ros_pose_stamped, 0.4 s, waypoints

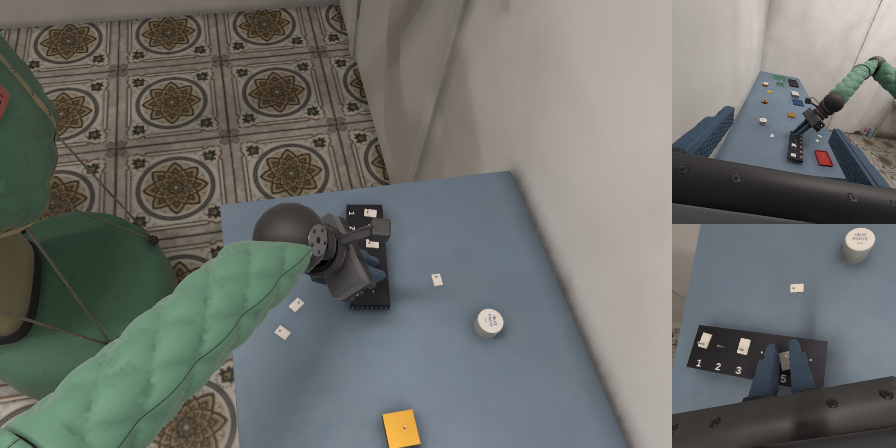R 696 -380 46, 60 12 -79, 20 -98 0, 13. L 829 -4 312, -6 -100 -7, -100 7 -3, 110. Camera 544 -732 778, 13 51 -85, 98 -17 5
right_pose: {position: {x: 0.6963, y: -0.3804, z: 0.0462}, orientation: {x: -0.943, y: -0.092, z: -0.319, w: 0.033}}
right_gripper: {position: 0.0129}
left_pose: {position: {x: 0.8290, y: -0.0040, z: 0.3123}, orientation: {x: 0.494, y: -0.540, z: 0.472, w: 0.491}}
left_gripper: {position: 0.1100}

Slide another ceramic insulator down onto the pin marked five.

right_pose: {position: {x: 0.6962, y: -0.3807, z: 0.0382}, orientation: {x: -0.942, y: -0.095, z: -0.320, w: 0.032}}
right_gripper: {position: 0.0000}
left_pose: {position: {x: 0.8289, y: -0.0041, z: 0.3125}, orientation: {x: 0.493, y: -0.541, z: 0.473, w: 0.491}}
